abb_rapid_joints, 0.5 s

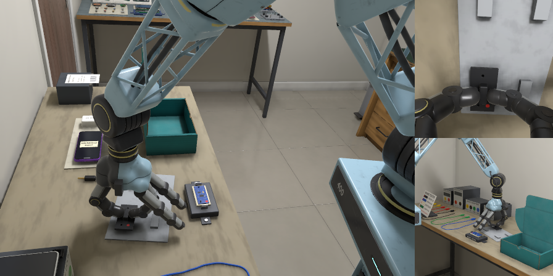R joints -25 42 -39 116 43 38 136, 643 -54 22, 0 0 -100, -100 -2 0, 8, tips 0 -18 159, 30 125 157, 0 14 161, -30 123 158. Torso joints 495. Base. Camera 504 498 624, -4 -83 -55, -100 -1 9
MoveAbsJ [-25.4,41.9,-38.8,115.6,43.4,37.8,136.4], vmax, fine, tool0;
g_MoveTo 8.3;
Set_thumb [0.0,-17.8,158.5];
Set_index [30.3,124.6,156.9];
Set_middle [0.0,13.8,160.8];
Set_ring [-30.3,123.1,158.5];
Set_torso [495.4];
Set_base [0.0,0.0,0.0];

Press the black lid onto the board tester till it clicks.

MoveAbsJ [-25.8,41.4,-39.4,115.6,42.9,38.4,136.8], vmax, fine, tool0;
g_MoveTo 0.0;
Set_thumb [0.0,-12.1,155.2];
Set_index [30.3,109.9,168.5];
Set_middle [0.0,3.7,155.3];
Set_ring [-30.3,109.4,169.0];
Set_base [-0.2,0.0,0.0];
